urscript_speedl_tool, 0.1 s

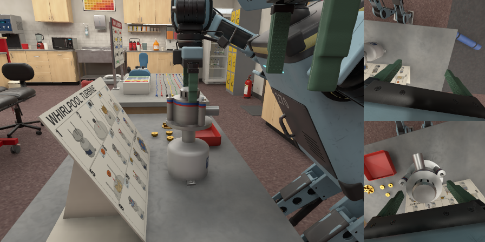R 23 133 628, 1 100 -1, 10 -1 -99, 110. L 123 27 260, 0 100 0, -4 0 -100, 110. Base. Camera 375, 0 32 95, 100 -1 0

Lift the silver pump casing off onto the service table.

speedl(in_tool([0.004, 0.000, 0.122, 0.00, 0.00, 0.00]), a=5) # right
rq_move(0) # right
speedl(in_tool([0.000, 0.000, 0.000, 0.00, 0.00, 0.00]), a=5) # left
rq_move(0) # left
set_base([0.000, 0.000, 0.00])
